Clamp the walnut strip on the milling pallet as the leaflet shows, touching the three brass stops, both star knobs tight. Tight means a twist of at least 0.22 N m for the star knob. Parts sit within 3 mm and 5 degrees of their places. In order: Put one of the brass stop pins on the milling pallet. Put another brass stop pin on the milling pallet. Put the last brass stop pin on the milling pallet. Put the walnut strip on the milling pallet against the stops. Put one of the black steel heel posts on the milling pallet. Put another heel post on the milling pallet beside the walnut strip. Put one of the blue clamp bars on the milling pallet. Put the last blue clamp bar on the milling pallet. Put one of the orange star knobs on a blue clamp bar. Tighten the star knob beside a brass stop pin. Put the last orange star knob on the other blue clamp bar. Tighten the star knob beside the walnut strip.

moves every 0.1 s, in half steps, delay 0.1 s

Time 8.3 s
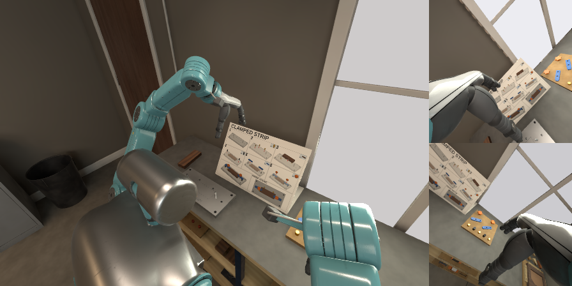C534 R549604301500600500575500566096t515488623i524605624m506606625e516593225 L509582390500600500425500434096t515512623i521394624m504394625e437574404

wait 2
Ri501500500
Ri502500500m501500500
Rm502500500
Rm502500500
hold
Ri501500500
hold
Ri501498501
R501502502t500505501i500491501m500494500
R501504502t500511501i500486501m500488500
R501504502t500512501i500488500m500488500
Rt500513500i500490499m500488500
Rt500512500i500489500m500488500
Rt500512500i500488500m500488500
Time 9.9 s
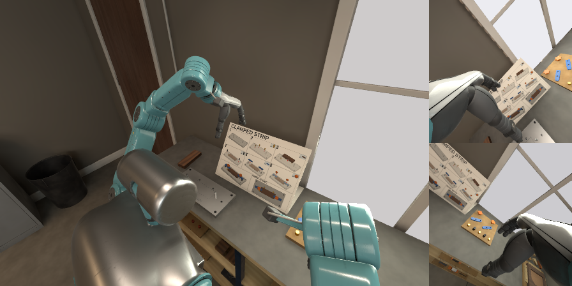C534 R550605302500600500575500566072t515503624i524589625m506592625e516593225 L509582390500600500425500434096t515512623i521394624m504394625e437574404

Rt500513500i500487500m500488500
Rt500511500i500488500m500488500
Rt500510500i500489500m500488500
R499494498t500509500i500495500m500490500 L499494498e508502503
R496482497t500504500i500497500m500495500e498482496 L496480497e515498503
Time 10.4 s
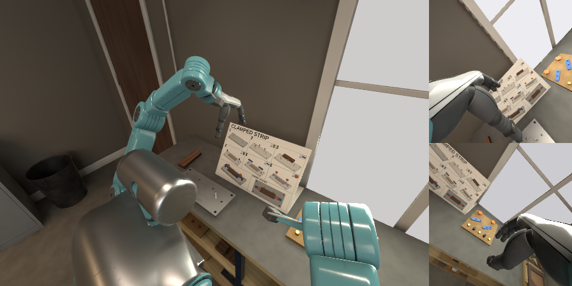C534 R550605302500600500575500566037t515519624i524570625m506573625e516593225 L508582390500600500425500434096t515512623i521394624m504394625e438574404

R496466497502500499500t500503500i500499500m500497500e495466496 L495464496502500499500e519488502
R496452497t500499500e494452496 L495452496e519478493
R497442499t500505499i500497499m500496499e491444500 L496444497e519472484
R500448500t500503500i500499500m500499500e491446500 L500450500e512470485
R500456500t500505499i500498499m500498499e492448497 L501456502500500500500e504468487
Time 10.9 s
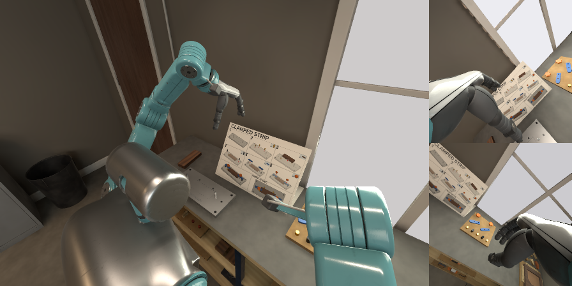C534 R549593301500600501575499566028t515524624i524567625m506567625e514581224 L507570389501600501425501434096t515512623i521394624m504394625e442568402

R500460500t500508499i499497500m500497499e494452496 L502458499e501464488
R500458500t500499500i500501500m500501500e494450496 L500456500e498462487
R501458502t500498501i500502501e495450498 L501458502e498462487
R503460501e495450498 L503462501e499464489
R503458501e496450500 L504462503e501464488
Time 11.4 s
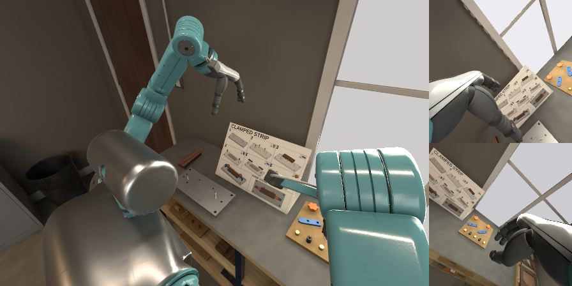C534 R549582301500600500575500566026t515526624i524568625m506567625e512567223 L508558389501600500425501434096t515512623i521394624m504394625e442558398

R503462501e497452499 L504464503500500500500e500466491
R504476503500500500500e501460497 L504476503498500501500e500472500
R504492503498500501500e504480498 L504492503
hold
L502502504
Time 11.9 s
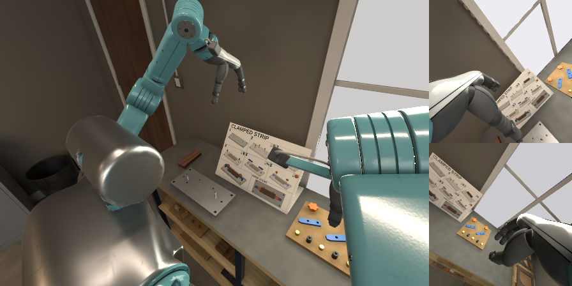C534 R549576301500600500575500566027t515526625i524568626m506568625e512560223 L508553389500600500425500434096t515512623i521394624m504394625e442553398

R500498500
hold
hold
B500504505
B501514519
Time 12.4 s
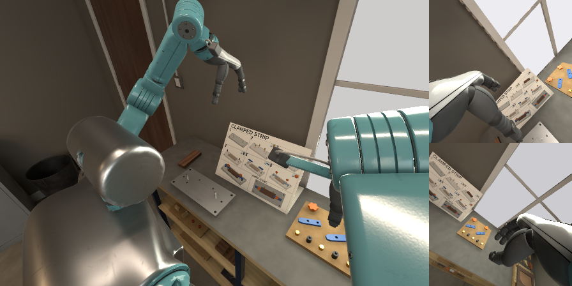C534 R550576302500600500575500566027t515526625i524568626m506568625e512560224 L508552390500600500425500434096t515512623i521394624m504394625e441553398

B502527536
B503537550
B503542556
B503540553
B502532542
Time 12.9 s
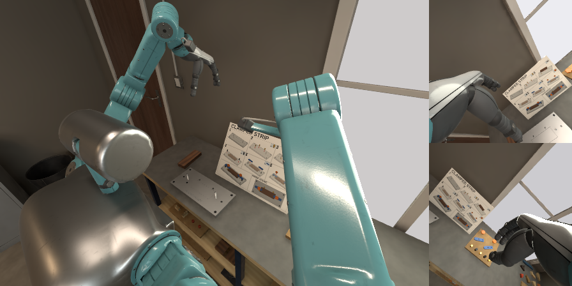C534 R537576336500600499563501577027t515526625i524568626m506568625e513560256 L482553417500600500437500423096t515512623i521394624m504394625e412553415

B501518525
hold
hold
hold
hold
